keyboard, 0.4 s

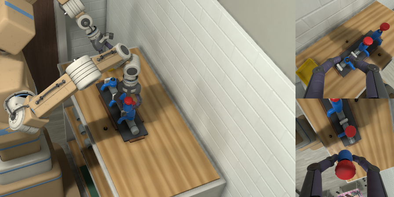R 40 1284 1110, 0 100 0, 100 0 -6, 31, tips 0 -23 145, 0 24 146. L -39 1288 1387, 56 82 -14, -23 0 -97, 19, tips 0 18 146, 0 -18 146. Base. Camera 1512, 7 74 67, 100 -10 0

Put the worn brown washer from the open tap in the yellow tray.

R> a1 r1 w3 x15 L> a1 w3 B 0 -15 0.0
